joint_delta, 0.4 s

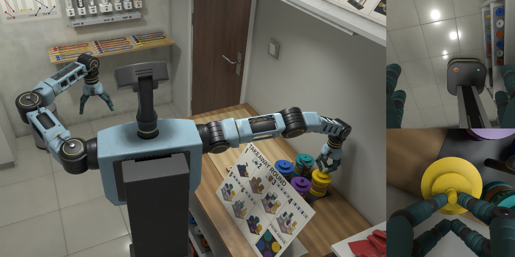R joints 24 103 -86 45 -32 62 70, 128 -784 136, 0 0 -100, 79 61 -1, 8, tips 18 -10 131, 19 14 132, -19 6 130, -19 -6 130. L joints 105 38 -93 84 -79 97 -43, 524 181 329, 0 0 -100, 0 -100 0, 112, tips 19 66 131, 19 -66 131, -19 -66 131, -19 66 131. Torso joints 760. Base. Camera -824 67 1207, 77 -19 -61, -23 -97 2

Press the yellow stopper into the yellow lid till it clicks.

R500497499496501500499492t500522488i501467480m500474482r500526482 L500499500500500500500500 B500500500
